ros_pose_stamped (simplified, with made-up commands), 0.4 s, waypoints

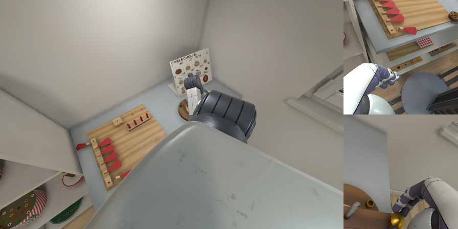R 182 -608 931, 0 -1 -100, -75 -66 0, 21, tips 15 29 124, 24 65 126, 7 66 126, -9 41 58, -21 41 53. L 152 332 1006, -57 -36 -74, -79 49 37, 96, tips 15 12 123, 21 -106 124, 4 -106 125, -13 -107 122, -28 -104 102. Base. Head -58 55. Camera 90 -63 1522, 30 -49 -82, -85 -53 0
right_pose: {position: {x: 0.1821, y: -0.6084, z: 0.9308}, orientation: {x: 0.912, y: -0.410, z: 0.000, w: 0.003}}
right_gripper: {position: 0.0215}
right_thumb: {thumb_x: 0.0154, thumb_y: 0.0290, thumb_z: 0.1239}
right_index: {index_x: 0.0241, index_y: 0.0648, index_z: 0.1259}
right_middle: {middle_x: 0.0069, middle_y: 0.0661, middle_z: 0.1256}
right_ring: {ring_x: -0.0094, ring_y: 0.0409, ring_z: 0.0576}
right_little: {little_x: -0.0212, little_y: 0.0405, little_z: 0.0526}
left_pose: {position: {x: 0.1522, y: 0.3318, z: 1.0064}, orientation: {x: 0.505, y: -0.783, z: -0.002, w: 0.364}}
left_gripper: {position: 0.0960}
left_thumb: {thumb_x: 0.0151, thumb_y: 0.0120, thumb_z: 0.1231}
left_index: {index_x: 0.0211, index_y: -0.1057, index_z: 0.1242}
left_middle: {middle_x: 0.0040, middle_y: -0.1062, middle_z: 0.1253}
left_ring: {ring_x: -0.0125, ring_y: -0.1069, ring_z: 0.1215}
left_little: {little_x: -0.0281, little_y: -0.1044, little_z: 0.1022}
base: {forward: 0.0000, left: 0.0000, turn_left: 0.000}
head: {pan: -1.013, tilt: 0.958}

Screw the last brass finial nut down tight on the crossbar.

right_pose: {position: {x: 0.1811, y: -0.6074, z: 0.9308}, orientation: {x: 0.913, y: -0.409, z: -0.002, w: 0.002}}
right_gripper: {position: 0.0217}
right_thumb: {thumb_x: 0.0156, thumb_y: 0.0279, thumb_z: 0.1240}
right_index: {index_x: 0.0241, index_y: 0.0658, index_z: 0.1259}
right_middle: {middle_x: 0.0067, middle_y: 0.0671, middle_z: 0.1256}
right_ring: {ring_x: -0.0090, ring_y: 0.0416, ring_z: 0.0567}
right_little: {little_x: -0.0215, little_y: 0.0414, little_z: 0.0522}
left_pose: {position: {x: 0.1514, y: 0.3326, z: 1.0062}, orientation: {x: 0.504, y: -0.783, z: -0.001, w: 0.363}}
base: {forward: 0.0000, left: -0.0001, turn_left: 0.000}
head: {pan: -1.011, tilt: 0.958}
